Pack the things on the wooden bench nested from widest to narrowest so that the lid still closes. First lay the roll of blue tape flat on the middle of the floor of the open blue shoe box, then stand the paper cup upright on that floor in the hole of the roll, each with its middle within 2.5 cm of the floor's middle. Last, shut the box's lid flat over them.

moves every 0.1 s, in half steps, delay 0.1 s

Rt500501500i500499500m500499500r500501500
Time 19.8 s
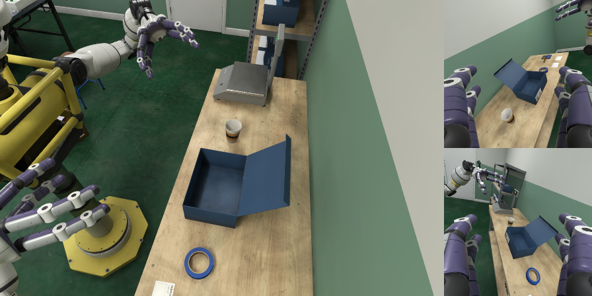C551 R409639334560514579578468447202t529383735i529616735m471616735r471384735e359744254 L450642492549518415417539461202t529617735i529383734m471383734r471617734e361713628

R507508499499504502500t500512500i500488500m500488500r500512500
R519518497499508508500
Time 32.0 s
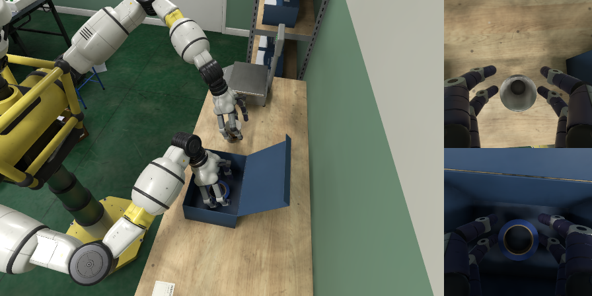C551 R509753399543590496491500400100t529437734i529563735m471565735r471436735e408708308 L528738483542590489473500404110t529568734i529433735m471433735r471567735e419619574

Rm500472496
R500498500t500487500i500512500m500485498r500514498 Lt500488500i500512500m500512500r500488500
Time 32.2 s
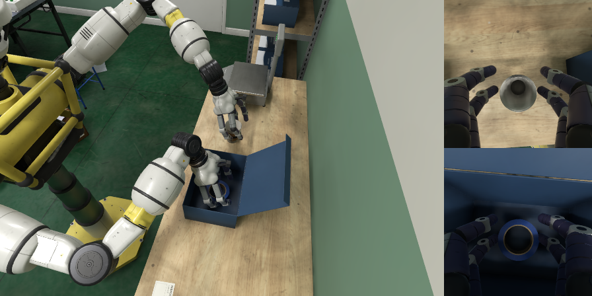C551 R509753398543590496491500400100t529437734i529563735m471565735r471436735e408708308 L528738483542590489473500404110t529568734i529433735m471433735r471567735e419619574

R500496500t500483500i500516500m500492499r500507499
Rt500487500m500495499r500505499 Lt500488500i500512500m500512500r500488500
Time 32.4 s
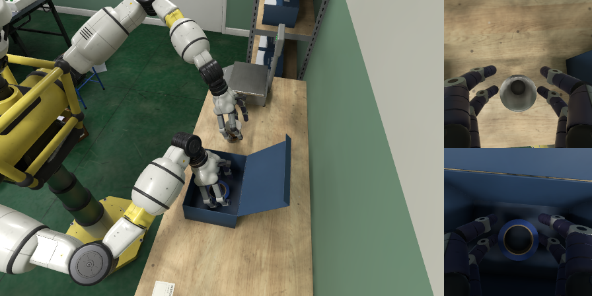C551 R509753398543590496491500400114t529429734i529569735m471565735r471435735e408708308 L528738483542590489473500404097t529561735i529439735m471439735r471561735e419619574

Rm500497500r500503500 Lt500499500i500501500m500501500r500499500
R500498500m500499500r500501500 Lt500496499i500506499m500506499r500494499
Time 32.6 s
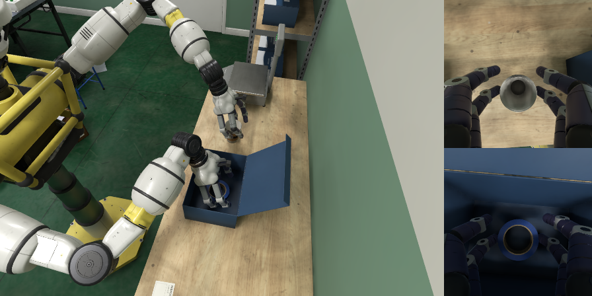C551 R509752398543590496491500400130t529422734i529577735m471565734r471434734e408708308 L528738483542590489473500404086t529556735i529444735m471444735r471556735e419619574

Rm500502500r500498500 Lt500495500i500505500m500505500r500495500
Rm500505500r500495500 Lt500495500
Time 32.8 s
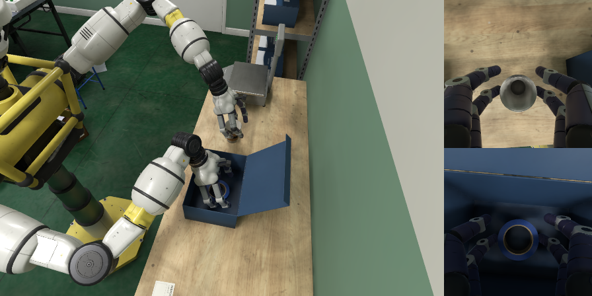C551 R509752398543590496491500400132t529421734i529578735m471566735r471434735e408708308 L528738483542590489473500404082t529554734i529447734m471447734r471553734e419619574

R500498500m500507500r500493500 Lt500501500i500500501m500501500r500499500
R500498500m500509500r500491500 Lt500499500i500503499m500504499r500495499
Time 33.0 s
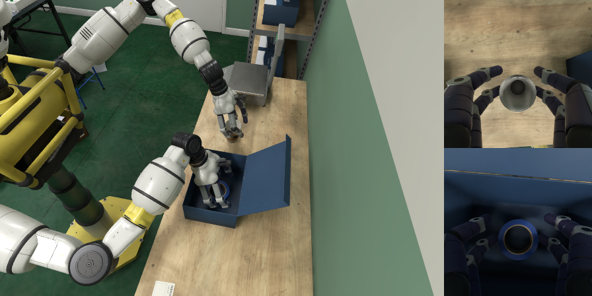C551 R509752398543590496491500400132t529421734i529578735m471568735r471432734e408708308 L528738483542590489473500404076t529551734i529449735m471448735r471552735e419619574

R500498500m500508500r500492500 Lt500496499i500508498m500509498r500491498
R500488500m500506500r500494500e501488496 L497488501t500493499i500510498m500511498r500489498
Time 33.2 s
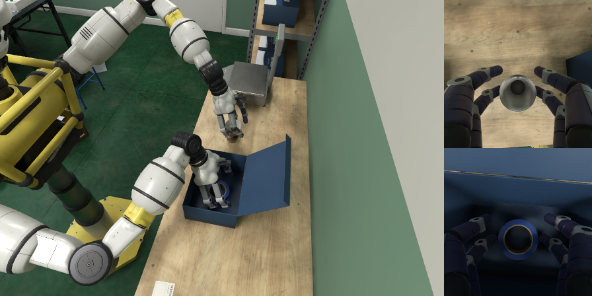C551 R509752398543590496491500400132t529421734i529578735m471574735r471425735e408708308 L528738483542590489473500404075t529551734i529451734m471448734r471552735e419619574

R500468500e505476498 L495466502r500489498
R496440499e508466501 L481448510t500502501i500495501m500502500r500498500
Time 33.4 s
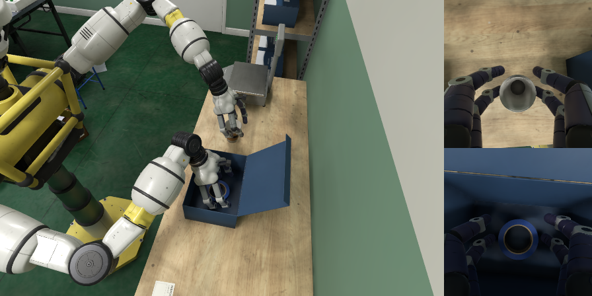C551 R509751398543590496491500400132t529421734i529578735m471577735r471422735e409707308 L528737483542590489473500404066t529547734i529456733m471449734r471551734e419618574

R492416499e509458504 L459442522499504497500
R487400495e509448499 L438454536497508497500m500502501
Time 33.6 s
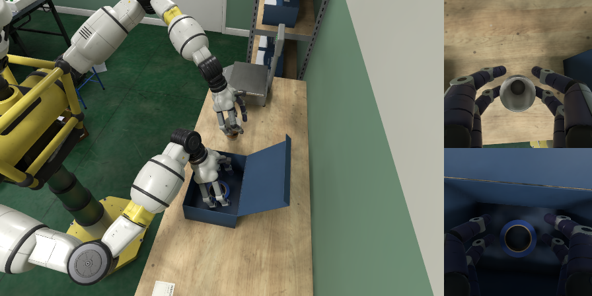C551 R509746398543590496491500400132t529421734i529578735m471578735r471421735e409704308 L526732483542590488473500404063t529546734i529457733m471450734r471550734e416617576

R480400485e506448491 L426480544497512497500r500497500
R473402472499502502500e502448479 L420500548498516495500m500503500
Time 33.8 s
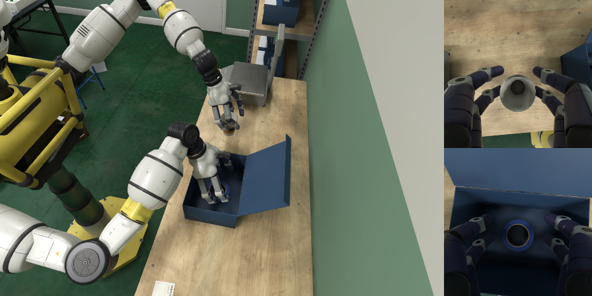C551 R507735398544590497492500400132t529421734i529579735m471579735r471421735e410699307 L520726487544589487471500404072t529549734i529452734m471449735r471551734e410616583

R464410460 L419506547498516495500
R455420445 L415506550497516497500m500504499r500497500
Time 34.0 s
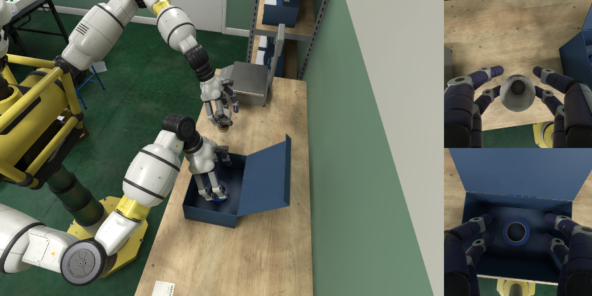C551 R505725396544590497492501400132t529421734i529579735m471579735r471421735e410693305 L512725492545588483465500406072t529549734i529451734m471449735r471550735e402618593

R448432436499502502500 L420504550495514496500r500496500
R445450428e482478439 L422506549497514497500e418584596
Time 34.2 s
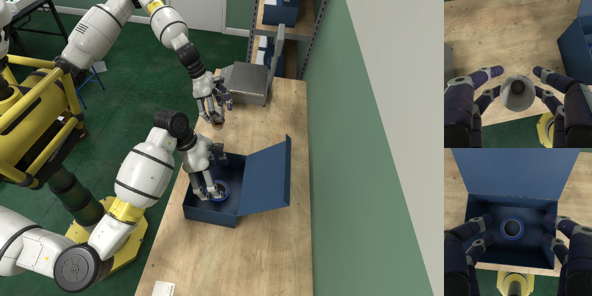C551 R500716390545589497491501400132t529421734i529579735m471579735r471421735e409690300 L503726497547586480460500408072t529549734i529451734m471450735r471551735e394624604

R444464426497504503500e474456425 L425508547498514499500
R447472429e468430414 L428508544498514499500m500504499e425598573
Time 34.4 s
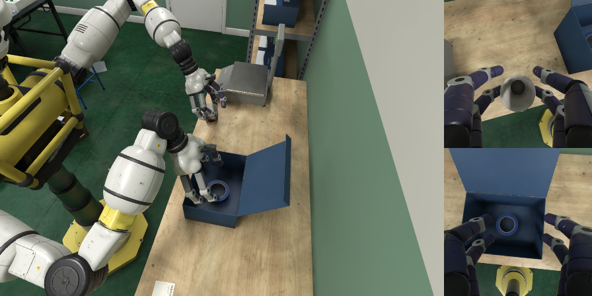C551 R494710383546589497491502400132t529421734i529579735m471579735r471421735e407689292 L495726502548584475455500411072t529549734i529451734m471450735r471550735e384633614

R451480433e466438424 L438506537498512499500r500495499e430602560
R453490436499502508500e469472438 L440510536498510499500e437618550
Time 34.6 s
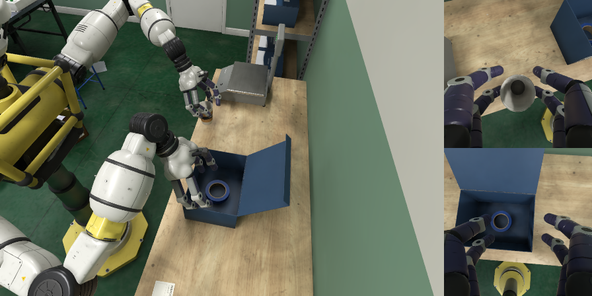C551 R488706376547588496490501401132t529421734i529579735m471579735r471421735e403682283 L488726506548583472450500413072t529549734i529451734m471450735r471550735e376644623

R457490440e470478445 L447504535498510499500
R457490440500504506500e464464440 L447504530500510500500
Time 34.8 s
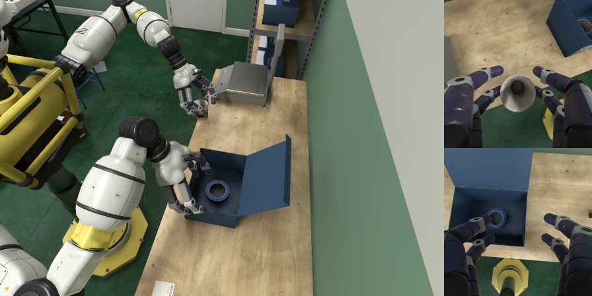C551 R482705368546589496489501401132t529421734i529579735m471579735r471421735e397679272 L480727511548581468446500416072t529549734i529451734m471450735r471550735e365666632

R456488443e463468442 L448504529500508500500m500504499
R455490441e463482446 L452506528501508498500r500495499e452616511
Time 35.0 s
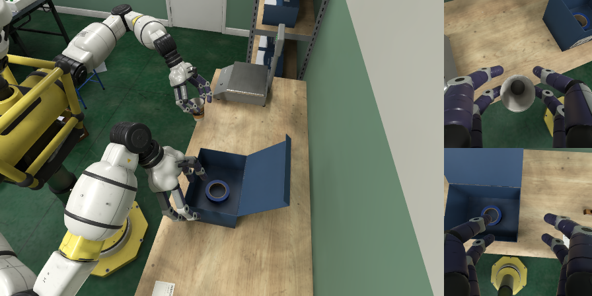C551 R478704363546589495489500401132t529421734i529579735m471579735r471421735e395676268 L475727513548581466443500418072t529549734i529451734m471450735r471550735e362673633

R447490427499502504500e451480433 L456510530500508500500e455612504
R440484420e434462422 L466504525502506501500m500505500e471578497
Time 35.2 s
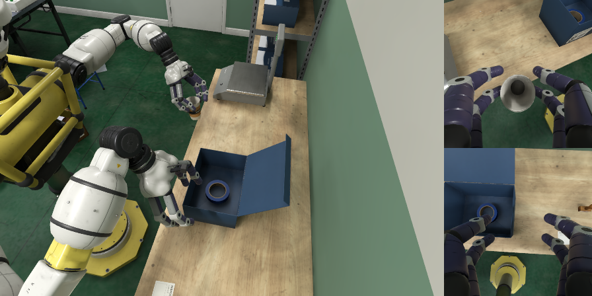C551 R473703357546589495488500401132t529421734i529579735m471579735r471421735e391675262 L470727516549580464440500420072t529549734i529451734m471451734r471550735e356689634

R434484411500504504500e429468420 L480502511501502503500e491534496
R434484411e428484426
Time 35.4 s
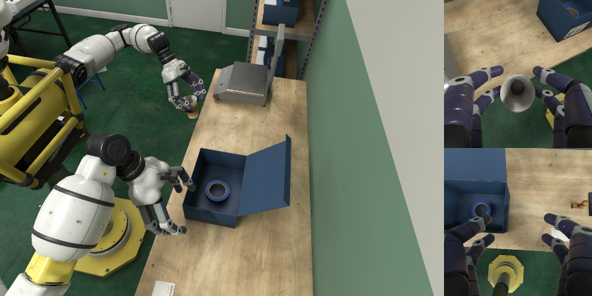C551 R465701346547588494487500401132t529421734i529579735m471579735r471421735e380670249 L466727519549579462438500422072t529549734i529451734m471451735r471549735e351702634

R436488412
R437486414499502504500
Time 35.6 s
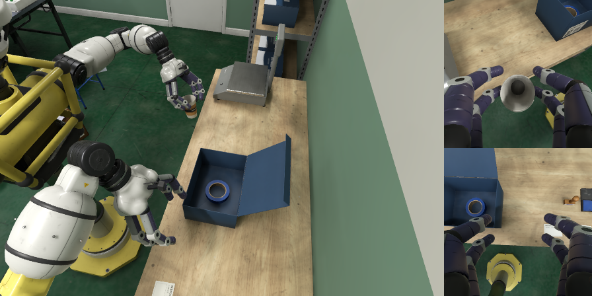C551 R458699337546589495487501401132t529421734i529579735m471579735r471421735e371670241 L465727519548579462438500422072t529549734i529451734m471451735r471549735e351701634

R438486419499504504500 Lr500495499
R445488428
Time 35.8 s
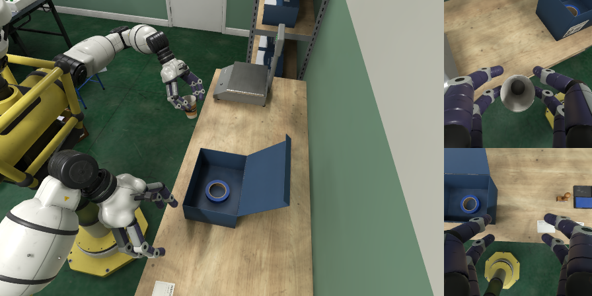C551 R453698331546588495487501401132t529421734i529579735m471579735r471421735e367670238 L465727519548579462438500421072t529549734i529451734m471451735r471549735e351701634

R460492445
R476496464
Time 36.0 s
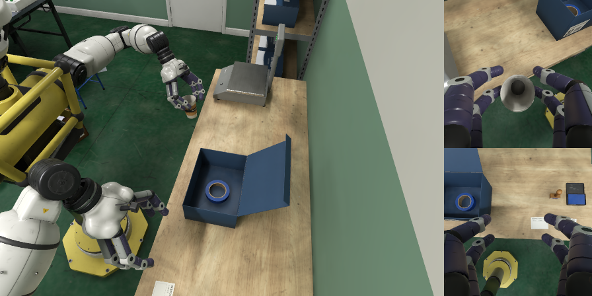C551 R447697323547588494486501401132t529421734i529579735m471579735r471421735e360671232 L465727519548579462438500421072t529549734i529451734m471451735r471549734e351700634

R490500483
hold
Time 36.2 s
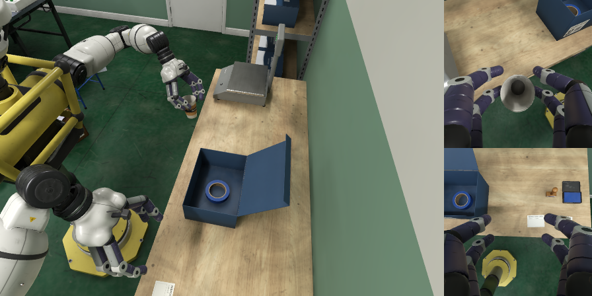C551 R444696319546589494486501401132t529421734i529579735m471579735r471421735e355671229 L465728519548580462438500421072t529549734i529451734m471451735r471549734e352700634

Lm500504499
hold
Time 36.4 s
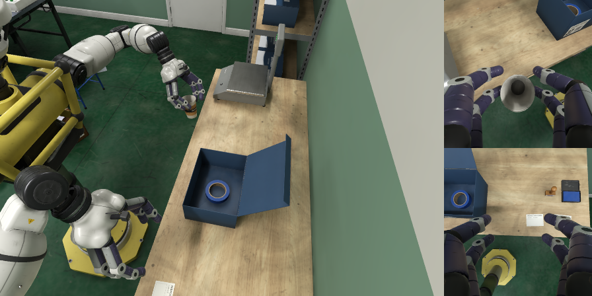C551 R443696318545589494485501401132t529421734i529579735m471579735r471421735e355671229 L465728519547580463438500421072t529549734i529451734m471451735r471549734e352699634

hold
R500500500 Le506514496
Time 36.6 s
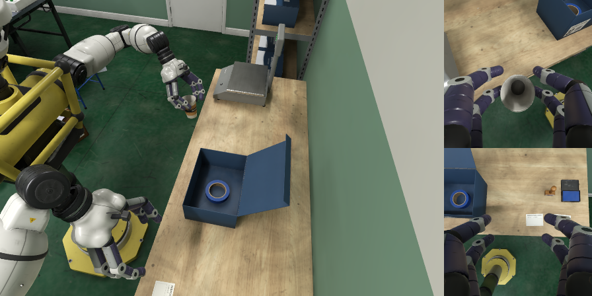C551 R443696318545589493485500401132t529421734i529579735m471579735r471421735e356671229 L465728519547580463438500421072t529549734i529451734m471451735r471549734e352699634

Re500494500 Le509528493
Lr500495500e510534491
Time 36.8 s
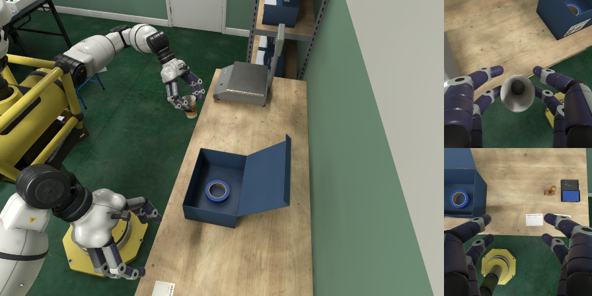C551 R443696318545589493485500401132t529421734i529579735m471579735r471421735e356671229 L465728519547580463438500421072t529549734i529451734m471451735r471549734e352700634

Le511532489
Le511534489
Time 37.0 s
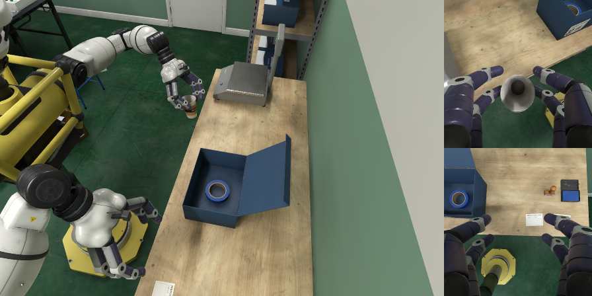C551 R443696318544589493485500401132t529421734i529579735m471579735r471421735e356670229 L465728519547580463438500421072t529549734i529451734m471451735r471549735e354706632

Le514538486
Le515542484
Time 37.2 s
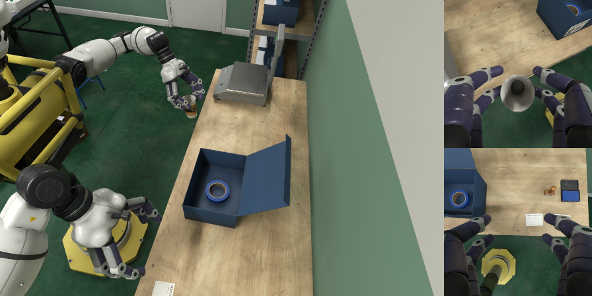C551 R444696318545589493485500401132t529421734i529579735m471579735r471421735e356670229 L465727519547580463438500421072t529549734i529451734m471451735r471549735e354708632

Lr500496499e516546483
Le518544481
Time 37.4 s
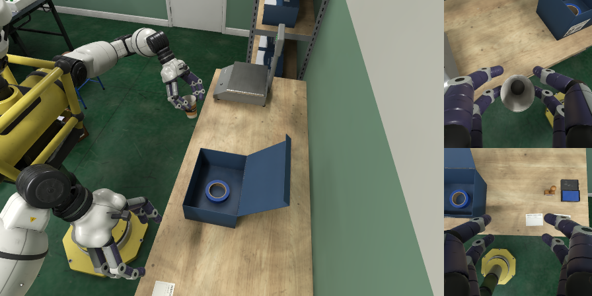C551 R443696318545589493485500401132t529421734i529579735m471579735r471421735e356670229 L465728519547580463438500421072t529549734i529451734m471451735r471549735e356713630

Le522546478
Le523546475
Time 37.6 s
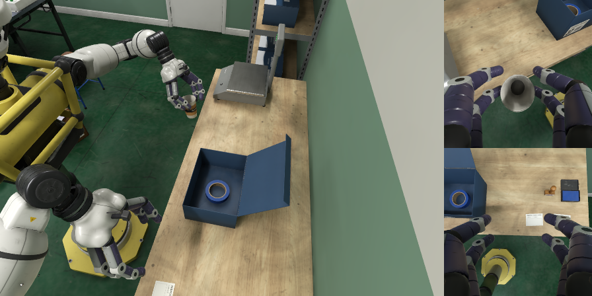C551 R443696318545589493485500401132t529421734i529579735m471579735r471421735e356670229 L465728519547580463438500421072t529549734i529451734m471451735r471549735e357718628

Lm500504499e524548473
Le523552470
